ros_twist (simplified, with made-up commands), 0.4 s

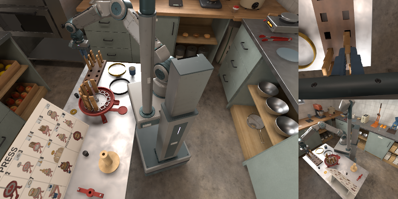R 481 459 161, 0 0 -100, 36 93 0, 8. Base. Camera -516 276 840, 58 -18 -80, -28 -96 1

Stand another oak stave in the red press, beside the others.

twist: {linear: {x: -0.175, y: -0.054, z: 0.101}, angular: {x: 0.01, y: -0.01, z: -0.32}}
gripper: {position: 0.000}
cmd_vel: {linear: {x: 0.000, y: 0.000}, angular: {z: 0.000}}
